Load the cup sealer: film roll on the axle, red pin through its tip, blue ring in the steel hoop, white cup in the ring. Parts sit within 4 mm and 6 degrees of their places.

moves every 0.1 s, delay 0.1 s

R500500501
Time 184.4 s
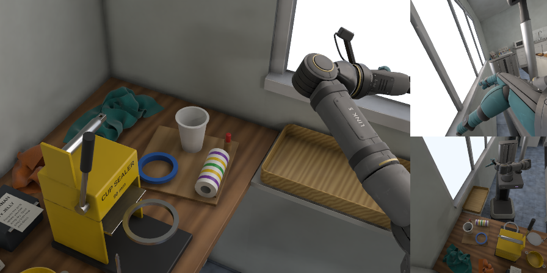C541 R599646463559539571579491439081t513490603i518589604m503590605e588659382

B503501500
B511504500
B522507500
B532510500
B542514499
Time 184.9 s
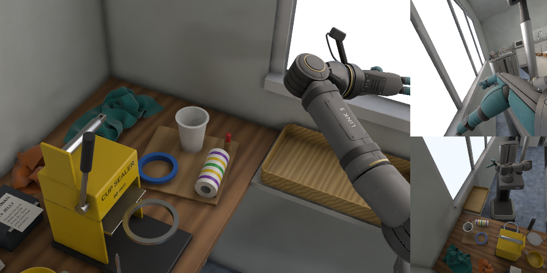C541 R593646463559539571579491439081t513490603i518589604m503590605e584659382

B550517499
B557519500
B562520500
B565521499
B565521499
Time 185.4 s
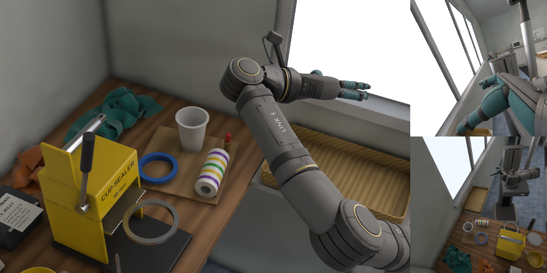C541 R563646459559539571579491439081t513490603i518589604m503590605e556659378

B564521499
B561520500
B555518500
B548515499
B540513499
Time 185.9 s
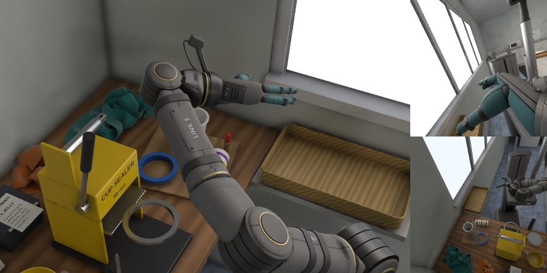C541 R530647455560539570579491439081t513490603i518589604m503590605e522659374

B530510500
B519506500
hold
hold
hold
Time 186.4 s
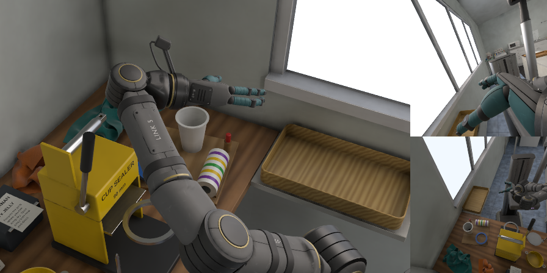C541 R518647454560539570578491439081t513490603i518589604m503590605e507659372

hold
hold
hold
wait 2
R501500503497499501500
R503500505493496502500
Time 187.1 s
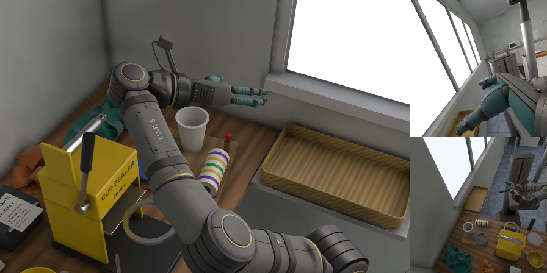C541 R519647454560539570578491439081t513490603i518589604m503590605e507659372

R506500509488493504500
R508501513482490506500e512484503
R510503517476486507500e515480505
R512504521471482509500e520476507
R513506523467477510500e526471509
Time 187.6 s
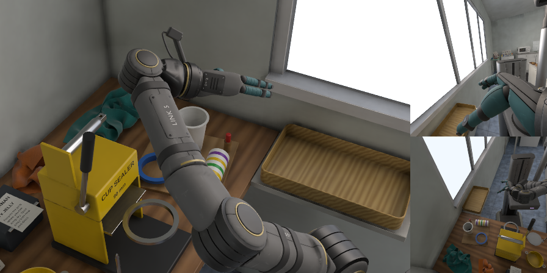C541 R521648458547559566587484453081t513490603i518589604m503590605e511654374

R514508526464472511500e531469512
R514512527462467512500e537467515
R514515529461461513500e542468519
R513518530461456513500e547469523
R512521530462450514500e551472527
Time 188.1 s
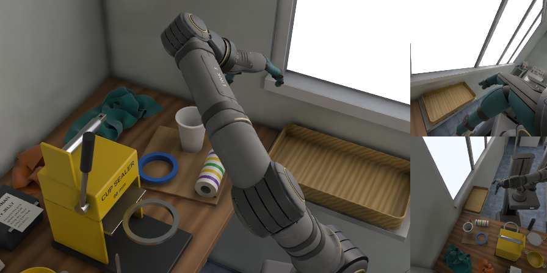C541 R526654468509593535599488506081t513490603i518589604m503590605e525641379

R510524530465446515500e554475532
R509528530468442516500e557481536
R508532530473439517500e558487540
R507536530479437519500
R505539529485437521500
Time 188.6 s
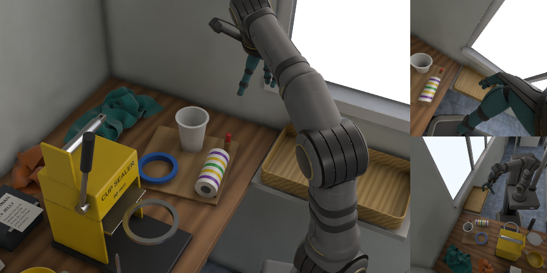C541 R529665479482596479561528575081t513490603i518589604m503590605e548631393

R502543529490438522500
R499547528496440523500
R496550526501443524500
R493553524506448525500e545530546
R490555521510452526500e539534543
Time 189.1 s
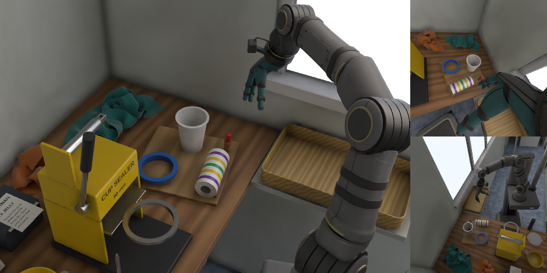C541 R530684490484586452470542585081t513490603i518589604m503590605e571635414

R487556518512458525500e533537540
R484556515514463524500e529540537
R483554512515468523500e525541533
R481551509516473521500e520541529
R480547506516478519500e516539525
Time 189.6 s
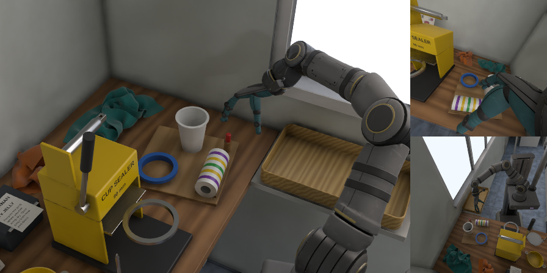C541 R524708497480588457417508555081t513490603i518589604m503590605e586651432

R480543503515482517500e512536521
R482537501513485515500e509532517
R484532500511488512500e506528514
R487525500509492509500e505523510
R490518499506495507500e503517507
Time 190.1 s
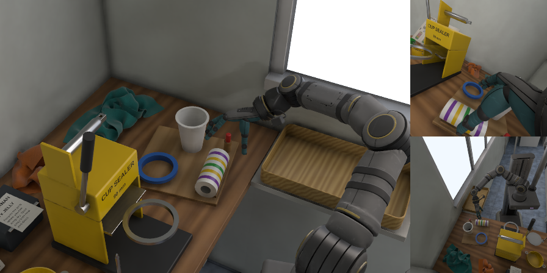C541 R516725498468589468408478532081t513490603i518589604m503590605e591666441

R493511499504497504500
hold
hold
R499500500
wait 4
R498499500
hold
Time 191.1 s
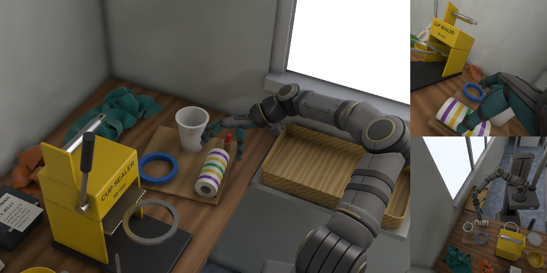C541 R514729498465589471408473527081t513490603i518589604m503590605e591671443

hold
hold
hold
R498511502t500505501i500495501m500495500
R497522504
R495532506t500504501i500495501m500495500
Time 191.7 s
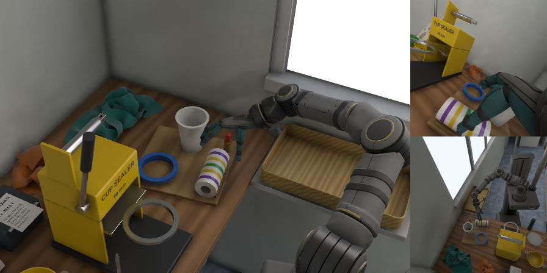C541 R514730499465589471408473527081t513492604i518586605m503587605e591671443

R495536507500499500500t500505500i500496500m500495500
R494533505t500503501i500498500m500499500
R494529503t500509501i500495501m500498500
R493524501t500501500i500499500
R493522499t500507501i500496501m500497500
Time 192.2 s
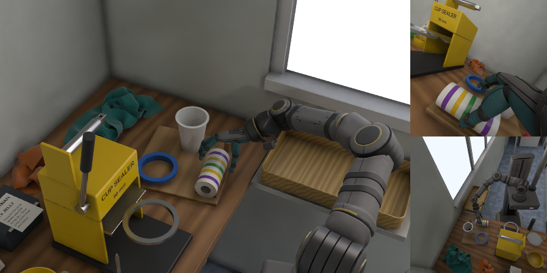C541 R512744501465589471408472526070t513499605i518580606m503583605e589680448

R493521499t500498499i500501499m500498500
R494519499t500503500i500499500m500498500
R495513499t500496499i500502499
hold
hold
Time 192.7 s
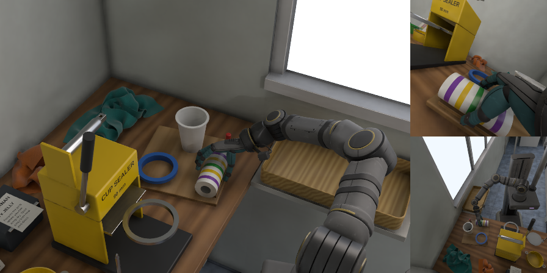C541 R509752501465589471408472526067t513501605i518580605m504580605e587685450

R499500500
hold
Rt500503500i500496500m500497500
Rt500505500i500494500m500495500
Ri500494500m500495500
Rt500505500i500494500m500495500
Rt500505500i500494500m500495500
Ri500494500m500495500
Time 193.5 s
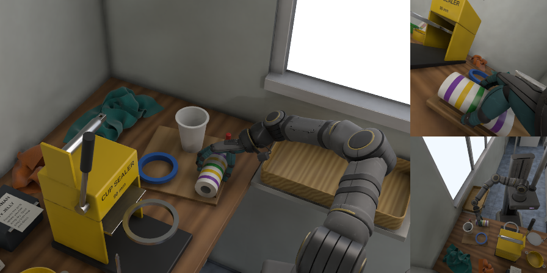C541 R509752501465589471408472526059t513503605i518574605m504575605e587685450

Rt500504500i500499500m500495500
Rt500501500i500499500m499500500
Rt500507500i500495500m500499500
Rt500513500i500490500m500496500
R499498500t501518499i500488499m500494499
R499490500
R497480499t501517498i500488499m500494499
R489469498501501501500t501518498
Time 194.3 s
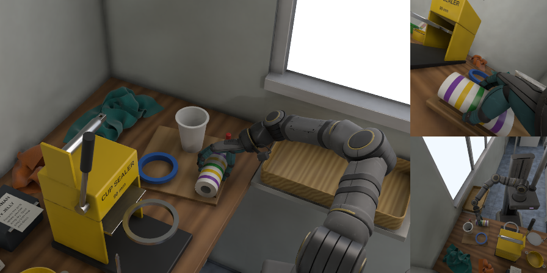C541 R509752501465589471408472526052t513506605i518571605m503571605e587685450

R479462498501502502500
R468456497501503504500
R461452496502503505500
R458450495502504505500
R457449495502504505500
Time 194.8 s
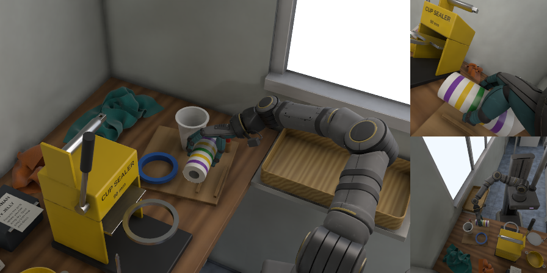C541 R500736500461588473409469529052t512506605i518570605m503571605e585676448

R457448495502504505500
R457448495502504505500
R457448495502504505500
R457449495502504505500
R457449495502504505500
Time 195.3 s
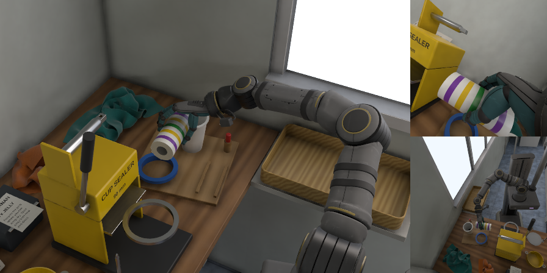C541 R481714498454586478414462533052t512506605i518570605m503571605e578666447

R457449495502504505500
R458450495502504505500
R460452496502504504500
R467460496501503504500
R474469497501502503500
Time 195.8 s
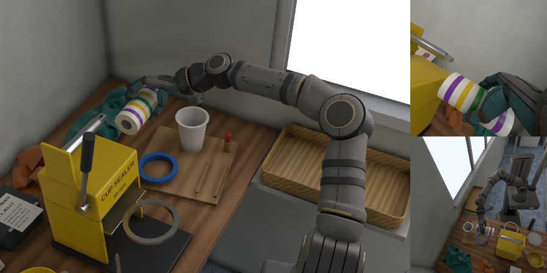C541 R463693496447583483418455536052t512506605i518570605m503571605e568659445

R485481498t503518498i499489499
hold
hold
hold
hold
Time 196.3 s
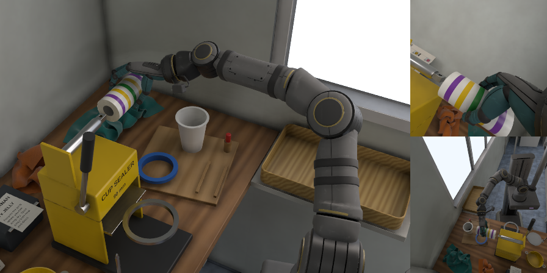C541 R456685495445582485420453538052t514506605i517570605m503571605e563656444

R497499495501500500500
R495500490502500499500
R492499485t500518498
R491499482
R490499480501500500500
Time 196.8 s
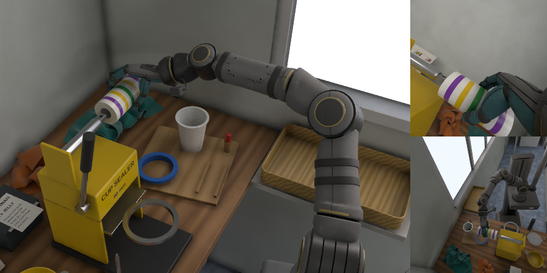C541 R455685493445582486420453537052t514506605i517570605m503571605e563655443

R489499478
R487499474
R484499469
R481499462
R479499458
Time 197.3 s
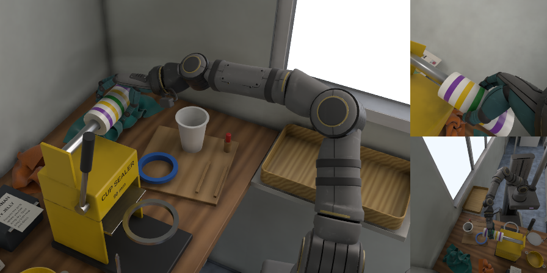C541 R450685483445583487420453537052t513506604i517570605m503571605e563651440

R478500455
R479500456
R481499461
R484499467
R488499475
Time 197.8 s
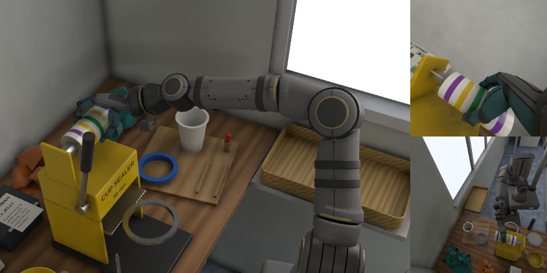C541 R441685465445583487420453537052t513506604i517570605m503571605e560646435

R491499481
hold
R497499495
hold
hold
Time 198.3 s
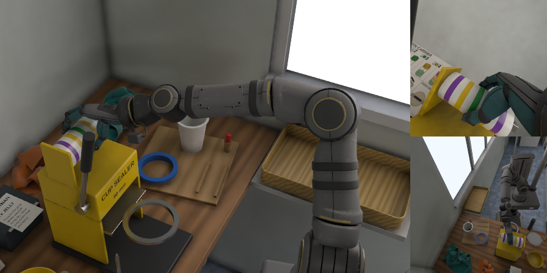C541 R437685457445583487420453536052t513506604i517570605m503571605e557644432

hold
Rt500513499i500491499m501496499
Rt500505500i500497500m500499500
Rt500499500i500501500m500501500
R501497500t500499500i500502500m500502500
R504487498t500499500i500502500m500502500
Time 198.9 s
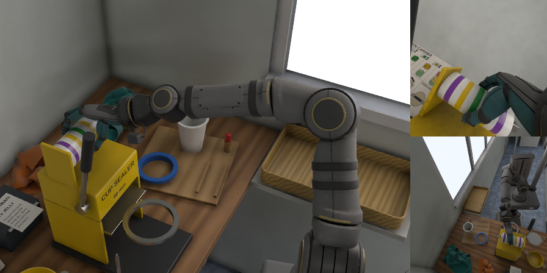C541 R437685457445583487420453536054t513504604i517571605m503571605e557644432

R508477498500501500500t500499500i500503500m500503500
R515470505498503500500t500496500i500506500m500506500
R523472515497506500500t500493500i500508500m500508500
R532483529494510499500t500495500
R540495540493514499500t500498500
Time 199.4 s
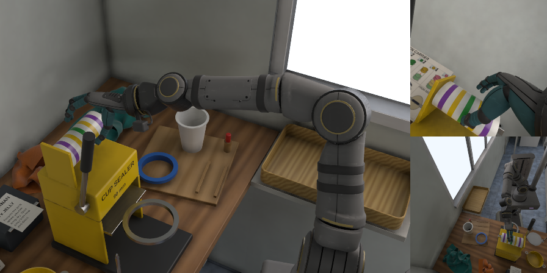C541 R442676458445582487421453540065t513500604i517577605m503577605e561640426

R544508546491516499500
R546517547491517500500
R547523545491517500500
R547527543491517499500
R546530542492517499500
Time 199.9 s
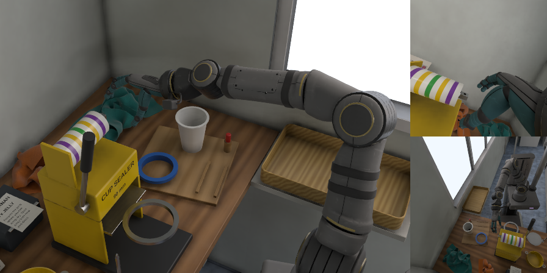C541 R460679477443581490432460562071t512497604i517580605m503581605e569639423

R545532540492516499500
R545534539492516499500
R545535538492516499500
R545537537492516499500
R545537537492516499500
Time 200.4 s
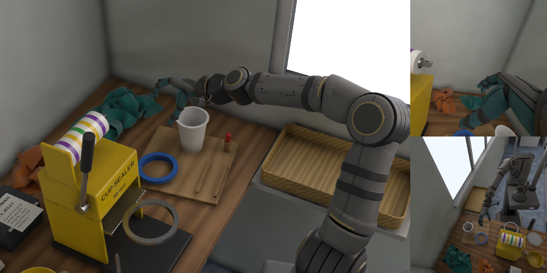C541 R480693494441581494449469581071t512497604i517580605m503581605e576642425

R544538536492515499500
R544539535492515499500
R543540535492515499500
R544541534492516499500
R543541534492516499500
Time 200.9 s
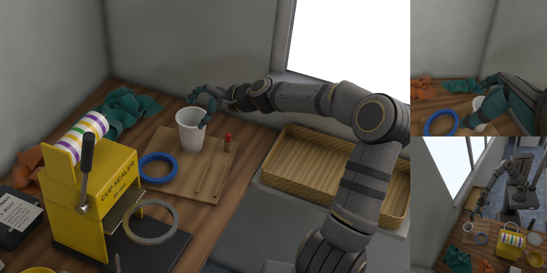C541 R499709510441581497469480593071t512497604i517580605m503581605e580647430

R543541533492515499500
R542540533493515499500
R540538530493514499500
R533532525494512499500
R526525519496509499500
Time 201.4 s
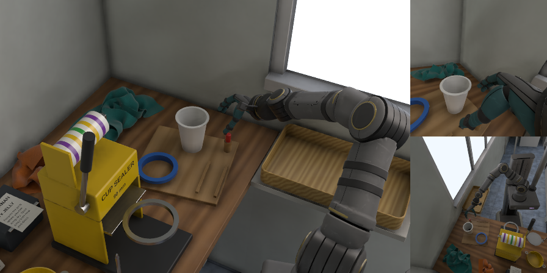C541 R518727525441581501490492599071t512497604i517580605m503581605e581655438

R515515512498506499500
hold
hold
R499500500500500500500
hold
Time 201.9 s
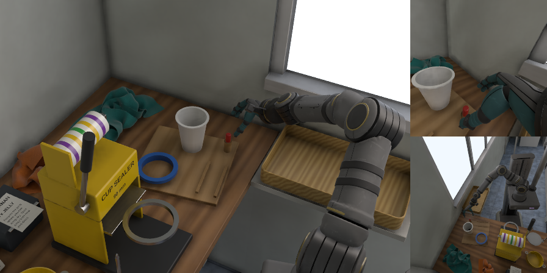C541 R525734530442581503499496600071t512497604i517580605m503581605e581658441

hold
R496508499t500503500i500496500m500497500
R492517499t500509500i500491500m500492500
R490523499t500512500i500487500m500488500
R490524500t500512500i500487500m500488500
R491522500t500512500i500488500m500488500
R492519500t500511500i500490500m500488500
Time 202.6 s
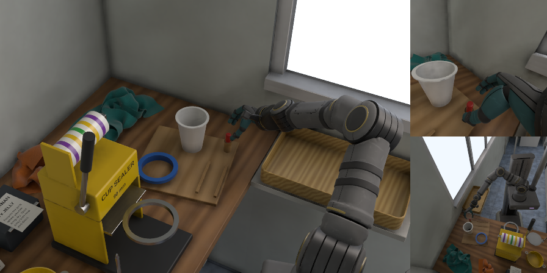C541 R522740530442581502499496600049t513508604i517568605m503570605e582662443

R495513499t500510500i500495500m500495500
Rt500503500i500496500m500495500
Rt500503500
R499500500i500498500
Rt501506499i500496499m500497499
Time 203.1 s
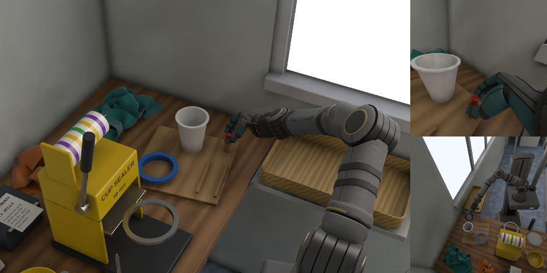C541 R521745530442581503499496600028t513519605i517559605m503559605e582666446

Rt500505500i501498500m500498500
Rt499502500i501498500
Rt499502500i501498500m500498500
Rt500502500m500498500
Ri500498500
Ri500498500m500498500
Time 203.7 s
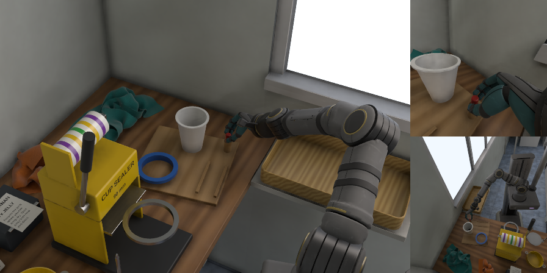C541 R520745530442581503499496600018t512525604i518554605m503555605e582666446

Rt500502500i500498500m500498500
Ri500498500
Ri500498500m500498500
Rt500502500i500498500m500498500
hold
Ri500498500m500498500
Rt500501501m500498500
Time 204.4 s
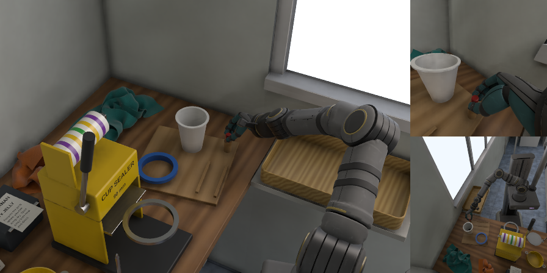C541 R520745530442581503499496600013t513527605i518552605m504552605e582666446

Rt499501501
R499498500m500498500
R499490500m500498500
R499481499t500502499
R499473499
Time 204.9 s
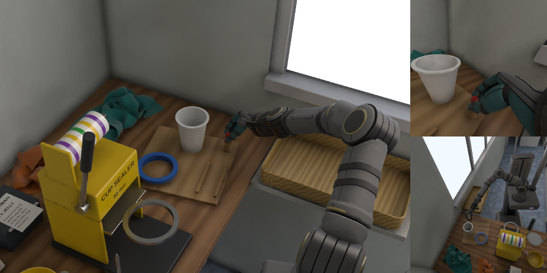C541 R520744530442581502499496600012t512526606i518551605m503550606e582666445

R498470498m499498500
R491470494500498500500
R483469489500495500500t500502500
R472467480500492500500m501498500
R463463474500489500500i499498500m501497500
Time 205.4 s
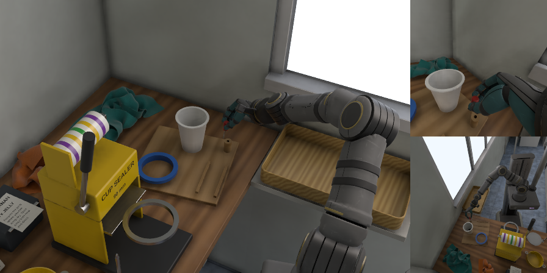C541 R517731527442581501495496600011t512526605i518551605m502549606e578657441

R458460470500488500500
R456459469500487500500
R456459468500486500500
R455459468500486500500
R455459468500485500500
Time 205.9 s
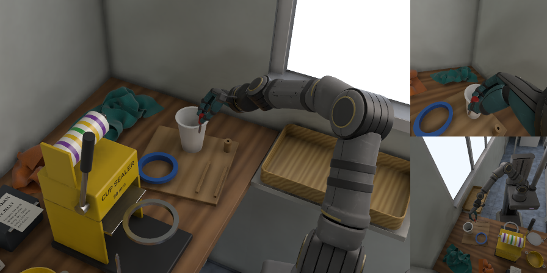C541 R500714514443581491477495597011t512526606i518550606m503548607e571646433

R455459468500485500500
R455459469500485501500
R456458469500485501500
R456459469499485500500
R456458469499484500500
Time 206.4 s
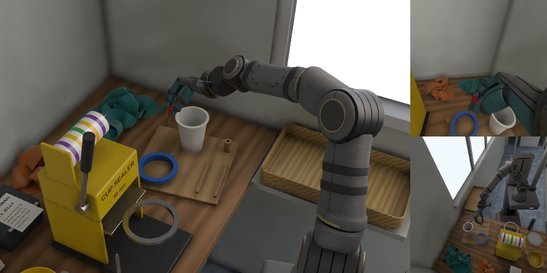C541 R481697500446581479457495590011t512525606i518550606m503548607e563640426

R455459469500484500500
R455458469500484500500
R455458469500484500500
R456458469500483500500
R457459470500484501500
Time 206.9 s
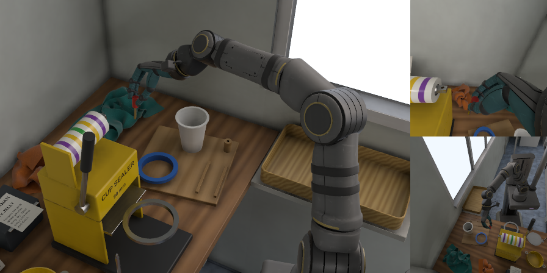C541 R462679486453582466437496577011t512525606i518550606m503548607e555639425

R459461472500485501500
R465468476500487501500
R473476482500490500500
R484486489500494500500
hold
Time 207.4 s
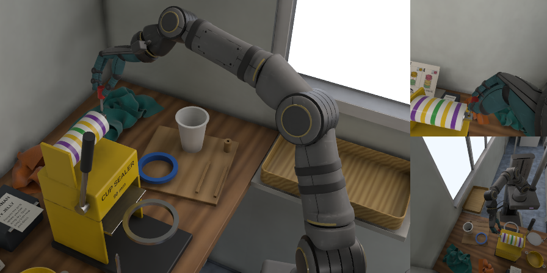C541 R448665475461582458423496563011t512525606i518550606m503548607e546643429

hold
hold
hold
R499502500503500499500
R498504500507500497500
R498507499510500496500
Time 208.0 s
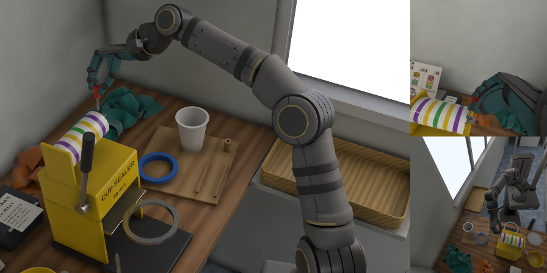C541 R447664475462582458422495562011t512525606i518550606m503548607e544644429

R499508499510500496500
R500510499
R499510500504500499500
R499511500
R499511500
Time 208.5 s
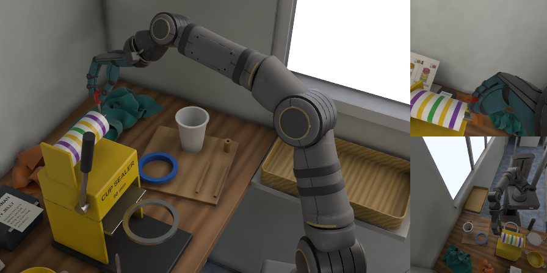C541 R446668475465588468422491562011t512525606i518550606m503548607e544642426

R500514500
R500517500
R500520500
R500519500
R500513500
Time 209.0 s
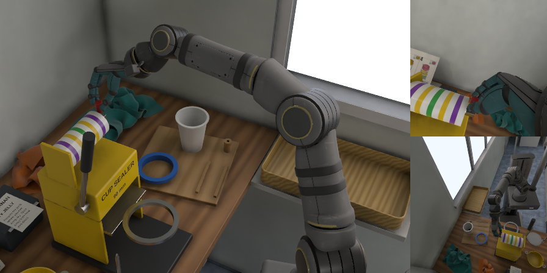C541 R446675475465588468422491561011t512525606i518550606m503548607e546642427

hold
hold
hold
Rt500502500m500499500
Rt500501500i500499500m500499500
Rt500499500i500501500m500501500
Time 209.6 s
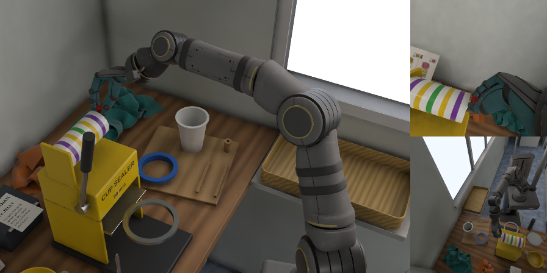C541 R446678475465588468422491561011t512525606i518550606m503548607e546642427

R500498501t500499500i500502500
R502492502t500498500i500503500m500502500
R504486505500501500500t500497500i500503500m500503500
R507484508499502500500t500495499i500506500m500507499
R510488511498505500500t501496499m500508499
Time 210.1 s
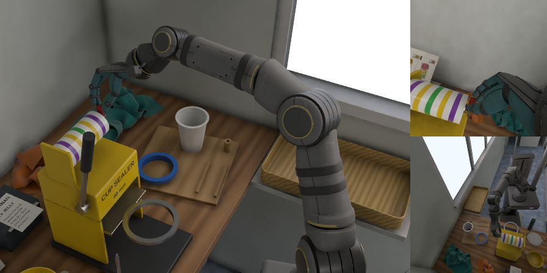C541 R447675476465588468422491562017t512523606i518553606m503551607e546641427

R515504516497509500500t501499499i500503500m500506499
R520521521497513500500m500502499
R524539522496514501500t500502500e516496500
R526550522496514501500e517498503
R526556519497513501500t500501500e516501505
